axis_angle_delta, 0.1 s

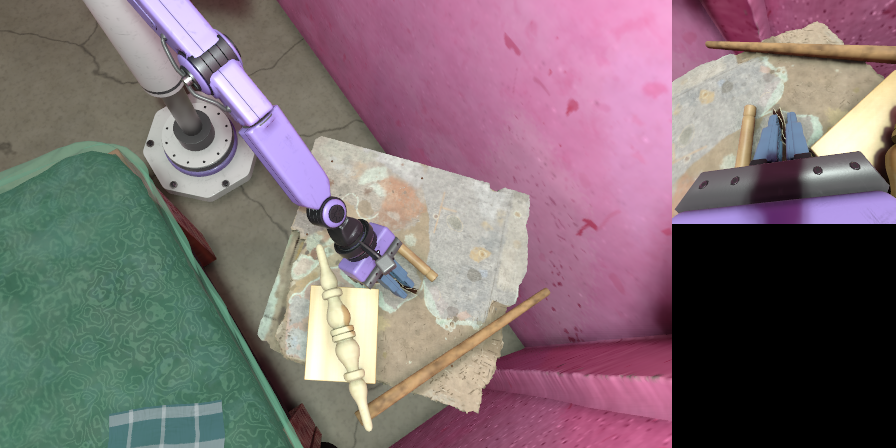R 435 652 718, 29 68 -67, 92 -40 0, 12. Camera 591 559 1639, -25 -4 -97, -21 98 1

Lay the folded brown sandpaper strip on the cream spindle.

position: 0.0 0.0 0.4; rotation: -0.63 0.01 -0.78 0.2; gripper: 1.2
